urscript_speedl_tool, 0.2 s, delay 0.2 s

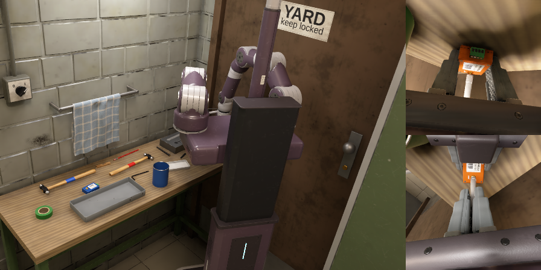R 190 907 1720, 0 100 1, -28 -1 96, 7. L 157 992 1719, 64 77 4, -7 0 100, 39. Base. Camera 1011, 5 47 88, 99 -11 0

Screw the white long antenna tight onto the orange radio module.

speedl(in_tool([0.001, -0.002, 0.000, -0.01, 0.03, 1.96]), a=5) # right
rq_move(239) # right
speedl(in_tool([0.000, 0.000, 0.000, 0.00, 0.00, 0.00]), a=5) # left
rq_move(176) # left
set_base([0.000, 0.000, 0.00])
